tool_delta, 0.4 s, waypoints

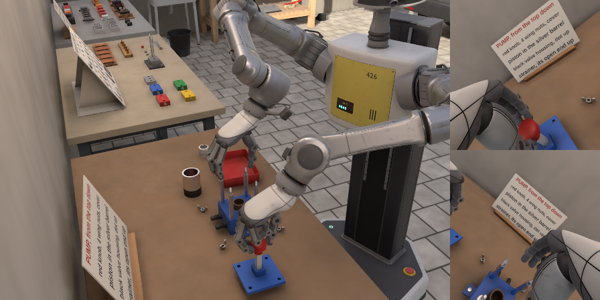R -2 613 952, 0 100 1, -93 0 -38, 71, tips 11 7 134, 25 94 136, 7 95 136, -11 95 131. L 41 664 731, 0 100 0, 94 0 34, 28, tips 15 -28 134, 26 -72 135, 7 -72 135, -11 -47 60. Camera 785, -2 51 86, 100 5 0

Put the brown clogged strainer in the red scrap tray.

R509496501500501500499t500499500i500500500m500500500r500500500 L501500499500500500485t503466487i497519494m499516494r500500500
